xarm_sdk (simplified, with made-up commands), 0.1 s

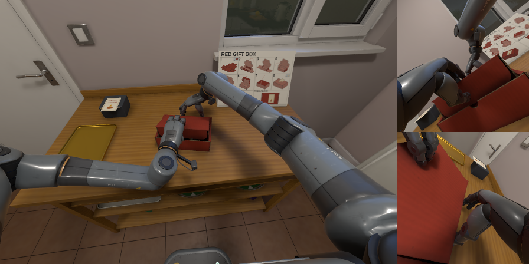R 701 -17 904, -3 1 -100, 31 95 0, 87, tips 17 -4 124, 28 100 125, 6 100 125, -17 100 121. L 558 35 962, 72 -10 -69, -68 10 -73, 33, tips 16 -23 123, 26 -72 125, 6 -73 124, -15 -71 121. Base. Head -4 47. Camera 129 -6 1404, 68 -5 -73, -7 -100 0
right.set_servo_cartesian([701.1, -17.4, 904.1, -180.0, -2.0, 162.2])
right.set_gripper_position(775)
right.move_thumb(17.3, -4.1, 123.7)
right.move_index(28.4, 99.9, 124.9)
right.move_middle(5.6, 99.9, 124.8)
right.move_ring(-17.3, 99.7, 121.1)
left.set_servo_cartesian([557.5, 35.0, 961.8, -133.5, 0.2, -98.2])
left.set_gripper_position(289)
left.move_thumb(16.2, -23.3, 123.0)
left.move_index(25.8, -72.2, 124.6)
left.move_middle(5.6, -72.7, 124.4)
left.move_ring(-14.7, -70.8, 120.7)
base.move(0.0, 0.0, 0.0)
head.move(-4.1, 47.1)

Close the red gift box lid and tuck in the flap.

right.set_servo_cartesian([701.1, -17.2, 903.8, -179.9, -2.0, 161.9])
right.set_gripper_position(782)
right.move_thumb(19.2, -5.1, 123.7)
right.move_index(28.3, 99.0, 124.9)
right.move_middle(5.6, 100.1, 124.8)
right.move_ring(-16.9, 99.9, 121.1)
left.set_servo_cartesian([555.7, 36.2, 955.5, -134.0, 0.2, -98.2])
left.set_gripper_position(298)
left.move_thumb(17.1, -21.3, 123.0)
left.move_index(25.8, -71.2, 124.6)
left.move_middle(5.6, -72.9, 124.3)
left.move_ring(-14.4, -70.4, 120.6)
base.move(0.1, 0.0, 0.0)
